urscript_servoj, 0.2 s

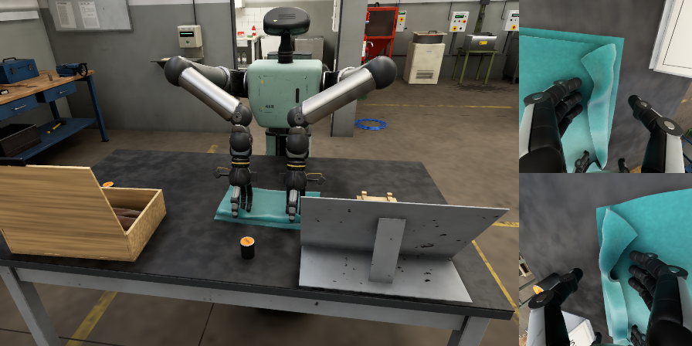R joints 112 20 -122 104 -59 -6 -6, 586 -88 41, 34 0 -94, -94 2 -34, 69, tips 0 -44 145, 23 43 147, 0 43 146, -23 43 146. L joints 113 21 -122 106 -59 -6 -7, 578 95 40, 33 0 -94, 94 -1 33, 69, tips 0 44 145, 23 -43 147, 0 -43 147, -23 -43 147. Torso joints 691. Base. Camera 1486 173 666, -87 -18 -46, -19 98 -3
servoj([1.9612, 0.3416, -2.1298, 1.8238, -1.0275, -0.0964, -0.1037]) # right
rq_move(115) # right
set_thumb([0.000, -0.044, 0.145]) # right
set_index([0.023, 0.043, 0.147]) # right
set_middle([0.000, 0.043, 0.146]) # right
set_ring([-0.023, 0.043, 0.146]) # right
servoj([1.9675, 0.3595, -2.1346, 1.8525, -1.0295, -0.0960, -0.1307]) # left
rq_move(115) # left
set_thumb([0.000, 0.044, 0.145]) # left
set_index([0.023, -0.043, 0.147]) # left
set_middle([0.000, -0.043, 0.147]) # left
set_ring([-0.023, -0.043, 0.147]) # left
set_torso([0.691])
set_base([0.000, 0.000, 0.0000])

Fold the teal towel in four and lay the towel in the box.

servoj([1.9522, 0.3303, -2.1312, 1.7814, -1.0211, -0.0834, -0.1289]) # right
rq_move(114) # right
servoj([1.9584, 0.3497, -2.1366, 1.8087, -1.0226, -0.0829, -0.1588]) # left
rq_move(114) # left
set_index([0.023, -0.042, 0.147]) # left
set_middle([0.000, -0.042, 0.147]) # left
